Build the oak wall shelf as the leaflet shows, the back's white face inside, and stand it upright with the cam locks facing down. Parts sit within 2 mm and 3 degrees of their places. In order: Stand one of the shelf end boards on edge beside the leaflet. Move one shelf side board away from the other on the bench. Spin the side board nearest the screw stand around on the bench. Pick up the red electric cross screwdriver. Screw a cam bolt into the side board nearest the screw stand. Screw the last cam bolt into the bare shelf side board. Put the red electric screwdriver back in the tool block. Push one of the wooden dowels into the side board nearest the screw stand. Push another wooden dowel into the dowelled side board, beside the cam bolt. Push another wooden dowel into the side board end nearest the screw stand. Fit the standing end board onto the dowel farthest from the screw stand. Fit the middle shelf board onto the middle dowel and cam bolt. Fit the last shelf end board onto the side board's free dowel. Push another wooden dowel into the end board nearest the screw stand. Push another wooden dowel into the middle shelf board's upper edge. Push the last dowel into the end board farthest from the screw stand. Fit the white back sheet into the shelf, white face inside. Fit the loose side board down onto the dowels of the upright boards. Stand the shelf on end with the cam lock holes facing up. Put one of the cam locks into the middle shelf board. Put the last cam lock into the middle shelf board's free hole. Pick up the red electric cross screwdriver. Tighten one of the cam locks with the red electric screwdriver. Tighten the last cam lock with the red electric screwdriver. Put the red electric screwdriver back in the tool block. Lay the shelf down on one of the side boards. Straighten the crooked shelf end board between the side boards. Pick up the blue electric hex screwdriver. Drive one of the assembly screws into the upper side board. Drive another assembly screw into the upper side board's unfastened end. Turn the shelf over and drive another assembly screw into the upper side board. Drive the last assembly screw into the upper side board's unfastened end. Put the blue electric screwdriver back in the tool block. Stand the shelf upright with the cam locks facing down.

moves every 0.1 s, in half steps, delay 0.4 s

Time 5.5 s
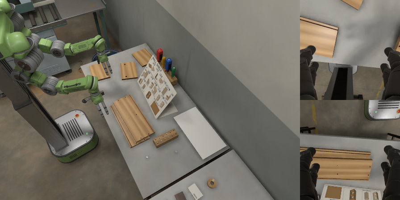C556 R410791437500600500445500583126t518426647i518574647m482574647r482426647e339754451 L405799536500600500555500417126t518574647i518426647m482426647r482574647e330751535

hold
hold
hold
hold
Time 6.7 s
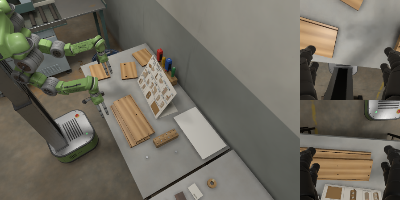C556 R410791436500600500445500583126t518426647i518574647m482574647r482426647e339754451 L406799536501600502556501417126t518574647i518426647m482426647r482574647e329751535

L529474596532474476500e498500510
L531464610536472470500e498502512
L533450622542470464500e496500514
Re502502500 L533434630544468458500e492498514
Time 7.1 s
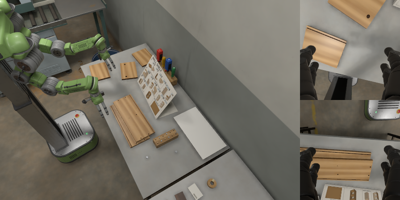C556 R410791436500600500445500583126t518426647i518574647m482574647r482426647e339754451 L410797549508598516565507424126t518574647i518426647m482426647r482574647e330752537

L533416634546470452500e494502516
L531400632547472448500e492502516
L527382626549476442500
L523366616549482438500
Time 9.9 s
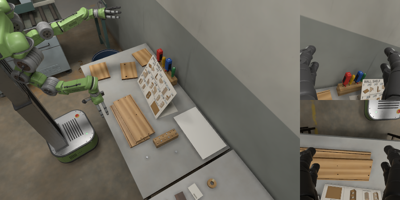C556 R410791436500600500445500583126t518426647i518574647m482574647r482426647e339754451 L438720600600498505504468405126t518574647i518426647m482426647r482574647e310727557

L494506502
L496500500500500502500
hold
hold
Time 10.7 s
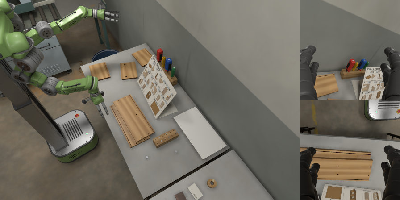C556 R410791436500600500445500583126t518426647i518574647m482574647r482426647e339754451 L434730603599516504510465407126t518574647i518426647m482426647r482574647e308727558

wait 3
Le502508500
R500500494496500500500
R502500484490498500500
R508500474482496500500
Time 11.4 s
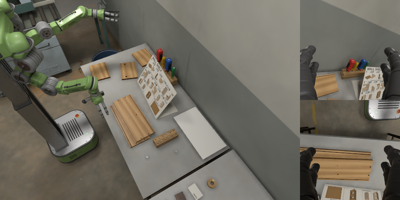C556 R410791436500600500445500583126t518426647i518574647m482574647r482426647e339754451 L434730603599516505510465407126t518574647i518426647m482426647r482574647e308727558

R512500464474496498500
R518496454466496498500
R523488444458494498500
R529478438450492497500
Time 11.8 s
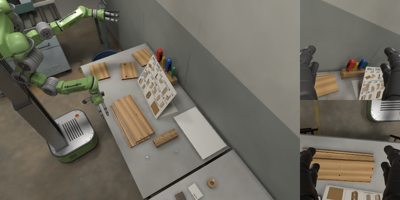C556 R411791434500600495444504583126t518426647i518574647m482574647r482426647e339755451 L434730603599516504510464407126t518574647i518426647m482426647r482574647e308728558

R537464436444490495500
R549446436438486493500
R559428441432484491500
R570406453426480489500
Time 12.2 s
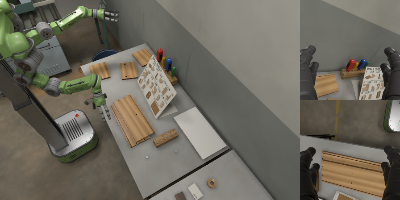C556 R415790423501595469441526576126t518426647i518574647m482574647r482426647e342756451 L434730603599516504510465407126t518574647i518426647m482426647r482574647e308728558

R578382471420476487500
R586360497416474485500
R592344529414470485500
R593334559412464487500
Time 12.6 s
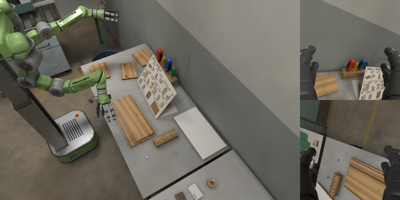C556 R427777408511571430437559550126t518426647i518574647m482574647r482426647e347759453 L434730603599516504510465407126t518574647i518426647m482426647r482574647e308728558

R591332587412462491500
R585340609412462497500
R579354621412464505500
R575374619412470515500e524502512 Le502498502
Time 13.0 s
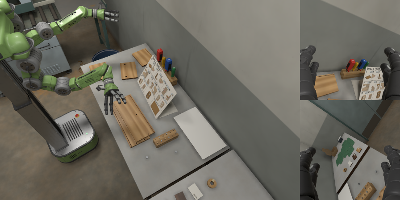C556 R447745409533517407439579493126t518426647i518574647m482574647r482426647e354760456 L434730603599516505510465407126t518574647i518426647m482426647r482574647e308728558

R571396611410476525500e522500506
R567420597410484531500e518496498 L498498498
R565444581410492533500e518492494
R563462565410498535500e518492488
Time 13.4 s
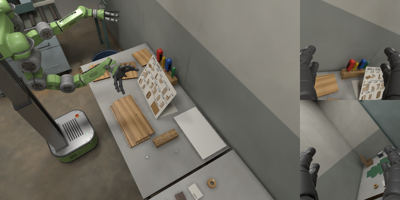C556 R466711433555463426448554434126t518426647i518574647m482574647r482426647e360759461 L434730603599516505510465407126t518574647i518426647m482426647r482574647e308728558

R561480555412500535500e516490486
R554496547412502533500e516490484
R550510539412502531500e516490482
R544522534414502529500e516490482
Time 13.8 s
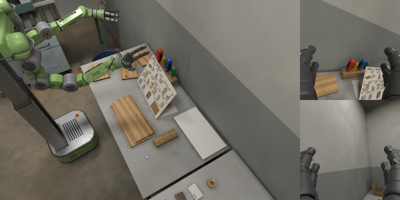C556 R482695454572441463449491415126t518426647i518574647m482574647r482426647e365758461 L434730603599516504510465407126t518574647i518426647m482426647r482574647e308728557

R538532528418500527500e516490482
R530540522420498525500e516492482
R524546514424498521500e516492482
R518550506428496519500e514490482
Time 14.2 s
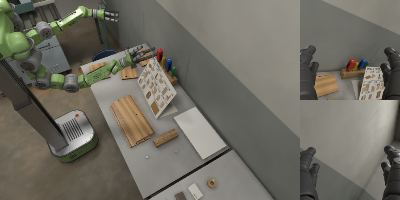C556 R494696465585447498456431442126t518426647i518574647m482574647r482426647e369756458 L434730603599516504510465407126t518574647i518426647m482426647r482574647e308728557

R512550500434494519500
R506552496438494519500
R502550492444494515500
R498546488450494513500
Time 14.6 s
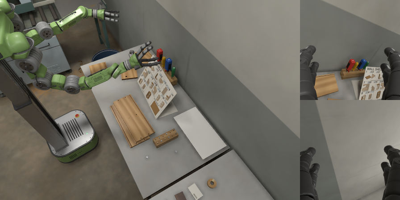C556 R502706471592468523470405490126t518426647i518574647m482574647r482426647e372754455 L434730603599516504510465407126t518574647i518426647m482426647r482574647e308728557

R496542488456492512500
R494538486462492512500
R494530486468494510500
R494524488474496506500
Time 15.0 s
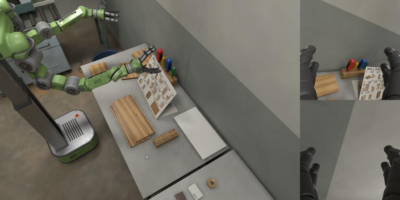C556 R503718470593492536480407532126t518426647i518574647m482574647r482426647e374753451 L434730603599516504510465407126t518574647i518426647m482426647r482574647e308728557

R494518492480496504500
R494512494488496504500
R494504496494498502500
hold
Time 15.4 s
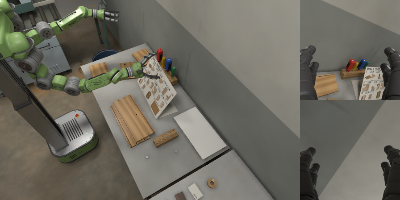C556 R503726467591510540485418555126t518426647i518574647m482574647r482426647e375751449 L434730603599516504510465407126t518574647i518426647m482426647r482574647e308728557

hold
hold
hold
R496498502
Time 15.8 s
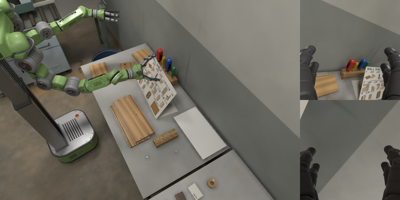C556 R502729466590515541485422561126t518426647i518574647m482574647r482426647e375751448 L434730603599516504510465407126t518574647i518426647m482426647r482574647e308728557

R494496502
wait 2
R494500504498500502500 L494502500t500499500i500501500m500501500r500499500e500508500
R486520522498494506500t500505500i500495500m500495500r500505500e502500502 L482524498498502508500t500494500i500506500m500506500r500494500e496520500
R478538538498488508500e488506508 L470546498494504516500t500489500i500512500m500512500r500488500
R476542542498488508500t500504500i500496500m500496500r500504500 L468548498494506516500t500489500i500511500m500511500r500489500
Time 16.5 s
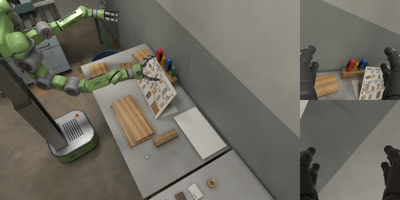C556 R502729466590515541485422561126t518426647i518574647m482574647r482426647e375751448 L434730603599516504510465407126t518574647i518426647m482426647r482574647e308728557

R476536538498490506500t500503500i500496500m500496500r500504500 L472544498494506514500t500491500i500511500m500511500r500489500
R474542540498488508500t500503500i500496500m500496500r500504500 L468552496494506518500t500494500i500511500m500511500r500489500
R468550548498486510500t500503500i500496500m500496500r500504500 L464560496494506522500t500495500i500511500m500511500r500489500
R463560558498484512500t500503500i500496500m500496500r500504500 L468554496494506518500t500495500i500511500m500511500r500489500
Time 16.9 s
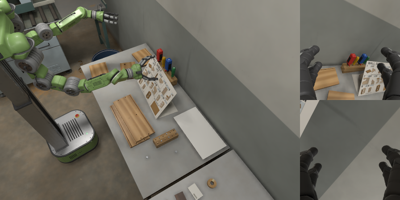C556 R499735471587519545486422561122t518431647i518569647m482569647r482431647e374752449 L430736602597523502511463408114t518565647i518435647m482435647r482565647e306730557

R457568564496482514500t500503500i500496500m500496500r500504500 L472546498494506516500t500493500i500511500m500511500r500489500
R451570568496480514500t500503500i500496500m500496500r500504500 L468554496492508518500t500492500i500511500m500511500r500489500
R447572567496480512500t500503500i500496500m500496500r500504500 L462566496492508522500t500491500i500511500m500511500r500489500
R445572565496482512500t500503500i500496500m500496500r500504500 L460570496492508524500t500491500i500512500m500512500r500488500
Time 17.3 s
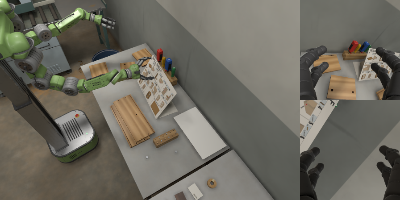C556 R494745481581526552485422561113t518435647i518564647m482564647r482436647e370754451 L424748602593535497512461409092t518556647i518449647m482449647r482551647e304732557

R445568563496482514500t500503500i500496500m500496500r500504500 L462564494492508522500t500491500i500512500m500512500r500488500
R451560554494482512500t500503500i500496500m500496500r500504500 L468554496494506520500t500492500i500505500m500505500r500495500
R456550546494484510500t500503500i500496500m500496500r500504500 L470550496494506518500t500489500i500505500m500505500r500495500
R462540536496488508500t500503500i500496500m500496500r500504500 L466560496494508522500t500495499i500502499m500502499r500498499
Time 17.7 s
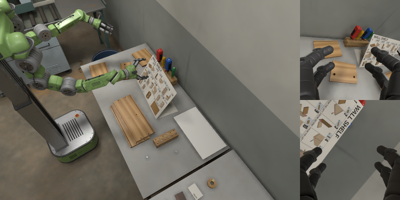C556 R483761496570535562485422561104t518439647i518559647m482559647r482441647e365758454 L417762601587548490513458410068t518546647i518462647m482462647r482538647e303732558

R464538530498490508500t500504500i500496500m500496500r500504500 L460574494492508526500t500490497i500518495m500518495r500482495
R454546538496486510500t500504500i500496500m500496500r500504500 L464564494492506522500t500498500i500501500m500501500r500499500
R442556549494482512500t500504500i500496500m500496500r500504500 L470552496494506516500t500496501
R444554545494484510500t500503500i500496500m500496500r500504500 L468552496494506518500
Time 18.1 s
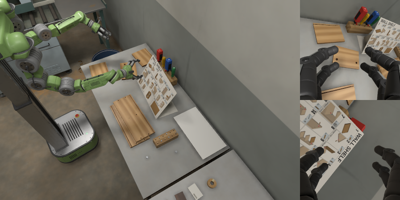C556 R473774507560543568484424562096t518443647i518554647m482554647r482446647e360761456 L410774600579559483515455412048t518534647i518470647m482470647r482530647e302733559

R452544536496486508500t500503500i500496500m500496500r500504500 L464562496492508522500
R458536530496488508500t500504500i500496500m500496500r500504500 L462570494492508524500
R458536528496488508500t500504500i500496500m500496500r500504500 L462570494492508524500
R454540530494486510500t500504500i500495500m500495500r500505500 L468558494494506520500
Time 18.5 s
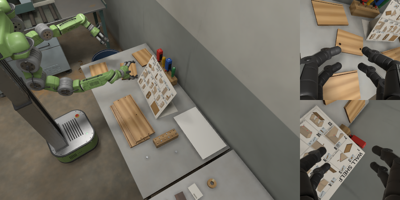C556 R462785516549549572483424563086t518448647i518550647m482550647r482450647e356763458 L403788599568570476517453413039t518529647i518474646m482474646r482526646e304734561

R448544533494486510500t500503500r500505500 L474546496496504516500
R452540528496488510500t500503500i500495500m500495500r500505500 L468558496494506520500
R458534522496488508500t500503500i500495500m500495500r500505500 L458574494492508524500
R452536526494486508500t500504500i500495500m500495500r500505500 L462570494492508522500
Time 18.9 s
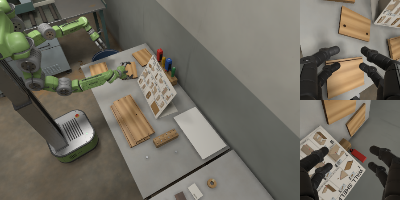C556 R453794523539554574482425564077t518452647i518545647m482545647r482455647e353765459 L395804597553578468521451415039t518528647i518472647m482472647r482528647e306736565

R444542531494486510500t500504500i500495500m500495500r500505500 L470556496494506520500
R450538527494488510500t500505500i500495500m500495500r500505500 L472552496496506518500
R458532518496490508500t500505500i500495500m500495500r500505500 L468556494494506518500
R450536521496488508500t500505500i500495500m500495500r500505500 L466562494494506520500
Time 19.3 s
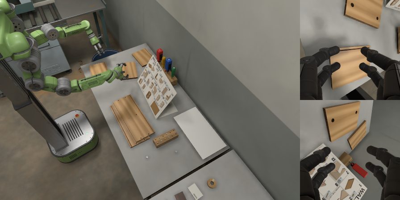C556 R443803529529560575481427565068t518456647i518540647m482540647r482461647e351766459 L387817596539584461524450417039t518528647i518472647m482472647r482528647e310739569

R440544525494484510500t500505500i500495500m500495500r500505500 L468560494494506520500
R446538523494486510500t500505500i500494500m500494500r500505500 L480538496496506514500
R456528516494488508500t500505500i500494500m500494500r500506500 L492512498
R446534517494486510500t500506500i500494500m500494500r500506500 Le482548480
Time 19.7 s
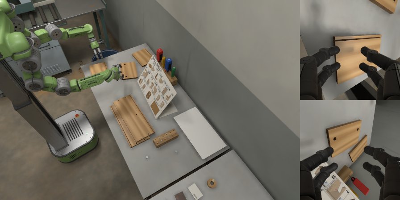C556 R432811535518564575480428567056t518462647i518534647m482534647r482466647e349767460 L380830595525586456527450418039t518528647i518472647m482472647r482528647e314743573

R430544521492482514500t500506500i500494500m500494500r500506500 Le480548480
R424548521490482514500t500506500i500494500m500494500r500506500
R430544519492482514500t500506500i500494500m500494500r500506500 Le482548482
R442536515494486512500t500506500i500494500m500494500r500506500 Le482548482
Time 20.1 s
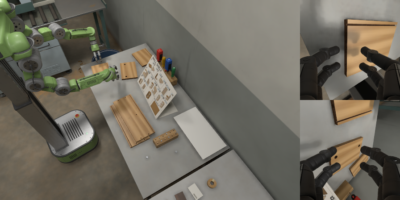C556 R421819540506568573478430568043t518468647i518527647m482527647r482473647e348768461 L377837595517586453529450418039t518528647i518472647m482472647r482528647e318744578

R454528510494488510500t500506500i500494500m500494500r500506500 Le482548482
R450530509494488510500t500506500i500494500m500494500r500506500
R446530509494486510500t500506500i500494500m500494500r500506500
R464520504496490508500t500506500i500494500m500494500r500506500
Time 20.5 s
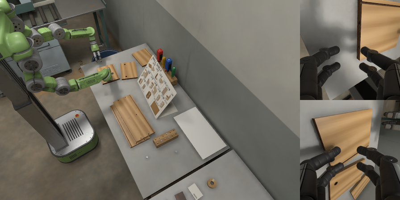C556 R405830544490573568476432569028t518476647i518520647m482520647r482480647e346768463 L377837595517587453529450418039t518528647i518472647m482472647r482528647e318744577

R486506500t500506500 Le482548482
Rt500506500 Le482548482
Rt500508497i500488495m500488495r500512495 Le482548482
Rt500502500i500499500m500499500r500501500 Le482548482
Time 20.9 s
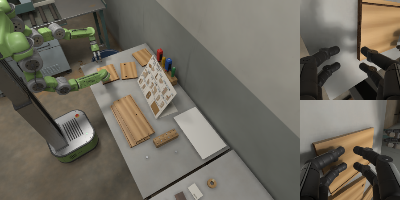C556 R395836546479574563475433570014t518484647i518513647m482513647r482487647e346769464 L377837595517587453529450418039t518528647i518472647m482472647r482528647e318744577

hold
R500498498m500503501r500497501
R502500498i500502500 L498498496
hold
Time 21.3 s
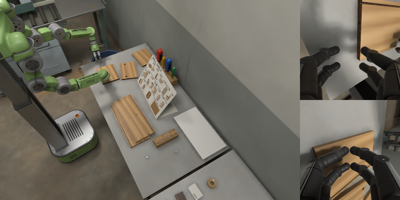C556 R394837546477574563475433570000t518492646i518506645m482506646r482494646e347769464 L377837595517587453529450418039t518528647i518472647m482472647r482528647e318744577

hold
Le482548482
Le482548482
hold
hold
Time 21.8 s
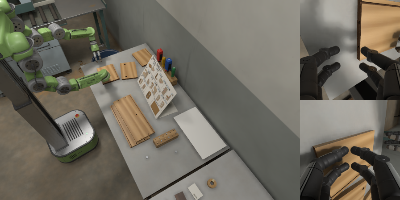C556 R395837546477574563475433570003t518491647i518510646m482510647r482490647e347769465 L377837595517587453529450418039t518528647i518472647m482472647r482528647e318744577

R514476492 L512498496498490496500e496514496
R528454488502498500500 L524500494496482494500e492524490
R530454488 L524500492494480494500e492522492
R530466488 L524500492494482494500
R536472488500498502500 L530498494494478492500
R544480486500496502500 L536498494492472490500
R546496484500496500500 L538498494488468490500
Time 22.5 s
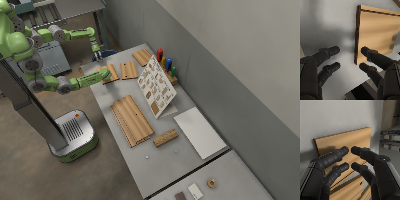C556 R398831544477574563474433569003t518491647i518510646m482510647r482490647e348768465 L380837594523585453534448422039t518528647i518472647m482472647r482528647e317747576

R544514484500496498500 L540496496488468490500
R536526488500496498500 L538494498488468490500
R526532492 L534494498486468492500
R520538494498498498500 L530494500488470492500
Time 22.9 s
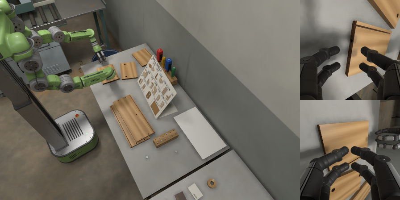C556 R407826542475574563474432569003t518491647i518510646m482510647r482490647e354766466 L388837593536581453544441432039t518528647i518472647m482472647r482528647e316749575

R518538494 L526492502490476494500
R510524494498500498500 L514494502494486496500
hold
hold
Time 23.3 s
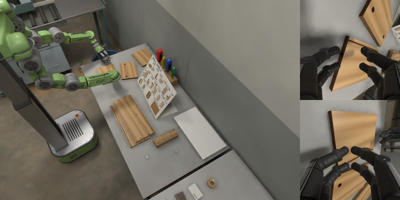C556 R414832540474574562472432568003t518491647i518510646m482510647r482490647e362765468 L397836593551574456555432451039t518528647i518472647m482472647r482528647e316751574

L496498498
hold
hold
R498510500 L498508498500502500500
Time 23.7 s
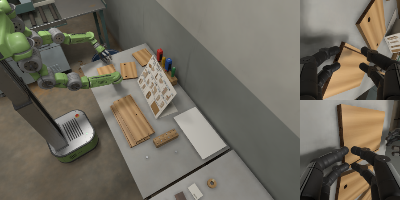C556 R416837539474574561471433568003t518491647i518510646m482510647r482490647e366765470 L400835593557571458557429458039t518528647i518472647m482472647r482528647e316751574

R498520500e506498504 L496518496e506512506
R498524500500500502500e508496504 L496522496e504516504
R498520502 L498520496
R498514502 L500514496
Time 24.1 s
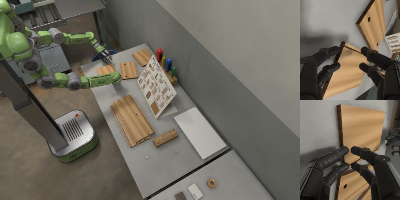C556 R416837539474575561471433569003t518491647i518510646m482510647r482490647e366765470 L400836593557571458557429458039t518528647i518472647m482472647r482528647e315752574

R496510502 L500510494
R494506504 L500506492
R494500506 L502500490
R496498508 L502498488
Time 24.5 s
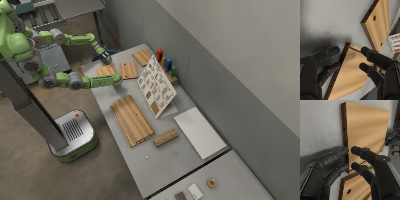C556 R416842539473574561471433568003t518491647i518510646m482510647r482490647e368765471 L400840593557571458557429457039t518528647i518472647m482472647r482528647e316754574

R496500508 L502498488
R494502506 L502498490
R494502506 L502498488
R494502508 L502500486
